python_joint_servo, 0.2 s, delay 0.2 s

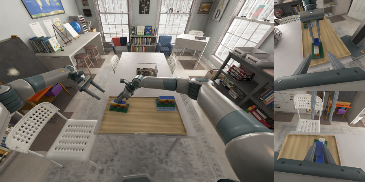R joints 75 20 -92 84 -93 42 -16, 677 99 126, 15 62 -77, 97 -23 0, 31. L joints 81 39 -95 61 -46 75 -94, 697 220 172, -17 -67 -72, -97 25 0, 70. Torso joints 717. Base. Camera 140 -6 712, 73 -7 -68, -9 -100 0
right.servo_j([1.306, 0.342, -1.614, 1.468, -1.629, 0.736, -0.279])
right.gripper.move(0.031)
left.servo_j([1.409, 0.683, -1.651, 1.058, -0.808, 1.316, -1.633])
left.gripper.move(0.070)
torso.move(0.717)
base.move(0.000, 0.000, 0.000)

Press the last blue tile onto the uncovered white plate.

right.servo_j([1.284, 0.225, -1.611, 1.306, -1.614, 0.723, -0.326])
right.gripper.move(0.000)
left.servo_j([1.409, 0.683, -1.651, 1.059, -0.808, 1.315, -1.632])
